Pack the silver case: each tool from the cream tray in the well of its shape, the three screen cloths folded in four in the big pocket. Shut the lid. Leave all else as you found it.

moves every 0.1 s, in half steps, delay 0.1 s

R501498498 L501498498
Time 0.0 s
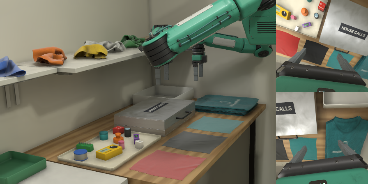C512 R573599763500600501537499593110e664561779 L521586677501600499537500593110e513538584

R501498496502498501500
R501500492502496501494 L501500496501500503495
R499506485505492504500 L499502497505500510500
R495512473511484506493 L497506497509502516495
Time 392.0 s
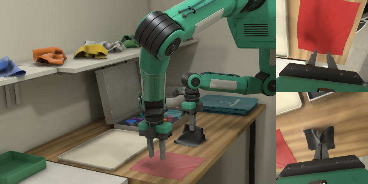C512 R549634655500600499557500582003e638592679 L508634574504600506585499447034e508520500

R502460501
R502458501502498501500
R502462501
R502468501500500500500
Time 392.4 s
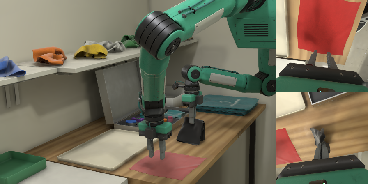C512 R549625655500600500556500583003e636592679 L508634574504600506585499447034e508520500

R502478501
R502486501
hold
hold
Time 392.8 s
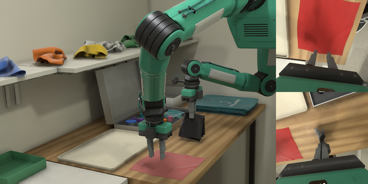C512 R549621655500600500557500582003e636592679 L508634574504600506585499447034e508520500

hold
hold
hold
hold
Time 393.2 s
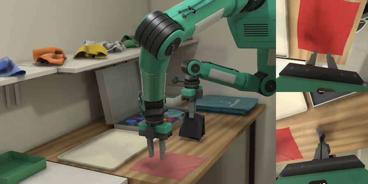C512 R549621655500600500557500582003e636592679 L508634574504600506585499447034e508520500

hold
hold
hold
hold
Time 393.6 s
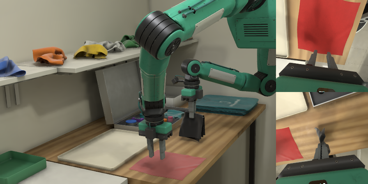C512 R549621655500600500557500582003e636592679 L508634574504600506585499447034e508520500

hold
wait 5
R504498506502498501500
R505498510502494501500
R508496524504488501500
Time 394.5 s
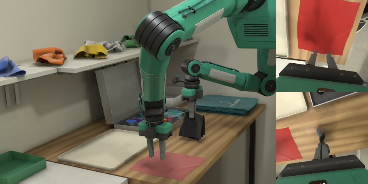C512 R549621655500600501556499583003e636592679 L508634574504600506585499447034e508520500

R513494536506480502500
R516494546506474502500
R514494550508472503500
R515492552508472503500
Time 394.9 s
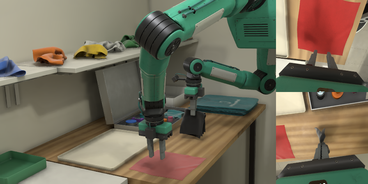C512 R551620663498600504542497591003e637592687 L508634574504600506585499447034e508520500

R516492550508472501500e510488563
R516492550508472501500e509484565
R514492550508472503500
R516494550508472503500
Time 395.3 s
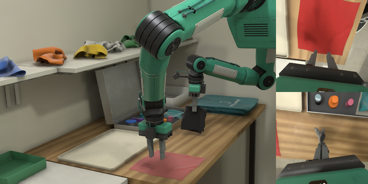C512 R554619674496599510522491597003e640589700 L508634574504600506585499447034e508520500

R515494552509472503500
R515492552508472503500
R514492550508470503500
R514492550508470501500
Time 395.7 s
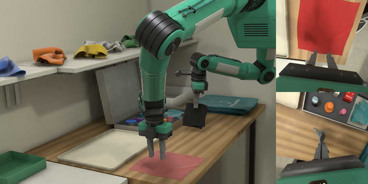C512 R557617685491599515501485599003e644585713 L508634574504600506585499447034e508520500

R516494550510472501500
R516492550508472503500
R516492550508472503500
R514492550508472503500
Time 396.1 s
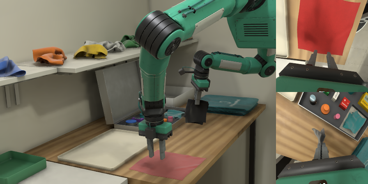C512 R560616696486597518480479596003e649578725 L508634574504600506585499447034e508520500

R514494550508472503500
R514494551508472503500
R512492551509470503500
R510492548508470503500
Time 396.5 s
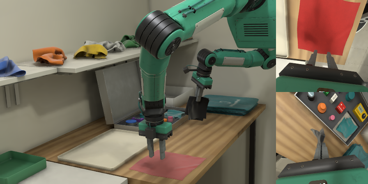C512 R562614708480596521459472587003e657568738 L508634574504600506585499447034e508520500

R506494549508472503500
R499496551508472503500
R491498550506472500500
R486496550506470500500
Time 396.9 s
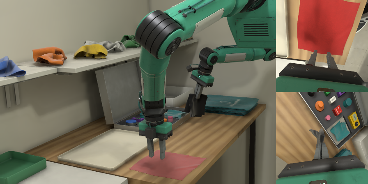C512 R562614719474594521442467574003e661559746 L508634574504600505585499447034e508520500

R487496548506470500500
R487498548506472500500
R485498550506472500500
R485496550506472502500
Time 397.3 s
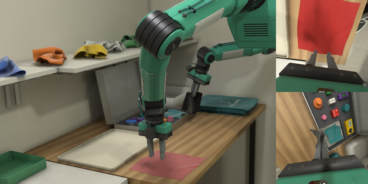C512 R558613729470593520427464558003e661552752 L508634574504600505585499447034e508520500

R483496547506472502500
R478498543506480502500
R473500541504488501500
R466502535501494503500
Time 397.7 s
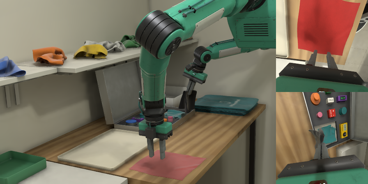C512 R553613739467592518419462545003e660548755 L508634574504600505585499447034e508520500

R463502532503498503500
R464502530503500503500
R464504530
R465504528502500505500
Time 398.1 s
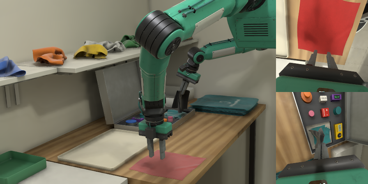C512 R545614746465592519420460544003e654550755 L508634574504600505585499447034e508520500

R464506523
R465506520502500505500
R465508520502500505500
R469508516502500505500
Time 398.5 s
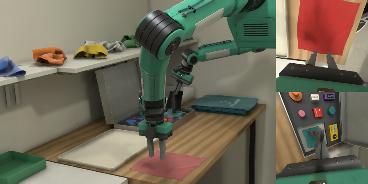C512 R538616750462590520421457543003e650551755 L508634574504600505585499447034e508519500

R474506514503500503500
R483502511
R492500506501500503500
hold
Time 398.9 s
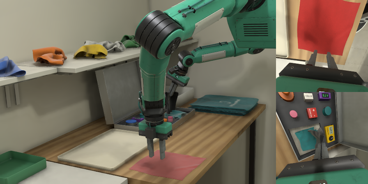C512 R533617753460589522422455543003e646553754 L508634574504600505585499447034e508519500

hold
hold
hold
hold
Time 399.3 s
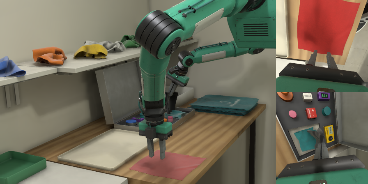C512 R533617753460589522422454543003e646553754 L508634574504600505585499447034e508519500

R500500500
R497498503501498503500
R487498508504498506500
R478496514506500508500
